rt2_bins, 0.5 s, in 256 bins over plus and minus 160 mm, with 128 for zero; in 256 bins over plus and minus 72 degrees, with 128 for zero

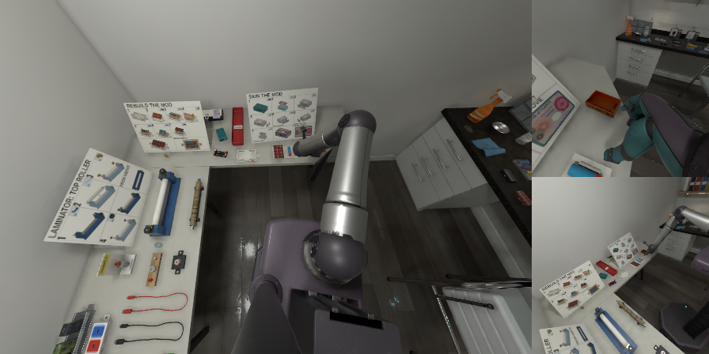R 672 -8 897, 49 11 -86, 22 -97 0, 56, tips 15 -2 124, 15 95 125, 6 44 75, -10 40 66, -22 39 60. Base. Camera 6 164 1771, 44 7 -89, 16 -99 0

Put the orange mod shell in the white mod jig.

0 168 89 121 130 118 121 107 128 128 128 128 128 128 128 128 128 128 128 128 128 128 128 128 128 128
